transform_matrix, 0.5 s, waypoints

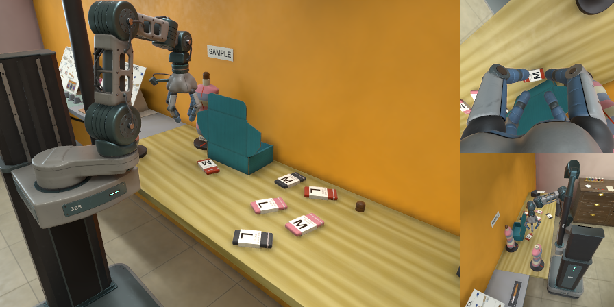R 38 451 220, 0 0 -100, -26 96 0, 49, tips 0 -34 157, 34 0 157, 0 34 157, -34 0 157. Base. Camera 1014 -215 634, -66 61 -44, 68 73 -1
matrix: -0.964 -0.265 0.003 0.038 -0.265 0.964 0.002 0.451 -0.003 0.001 -1.000 0.220; gripper: 0.049; thumb: 0.000 -0.034 0.157; index: 0.034 0.000 0.157; middle: 0.000 0.034 0.157; ring: -0.034 0.000 0.157
base: 0.000 0.000 0.000

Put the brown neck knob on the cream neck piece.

matrix: -0.964 -0.265 0.002 0.039 -0.265 0.964 0.002 0.451 -0.002 0.001 -1.000 0.220; gripper: 0.050
base: 0.152 0.002 0.022
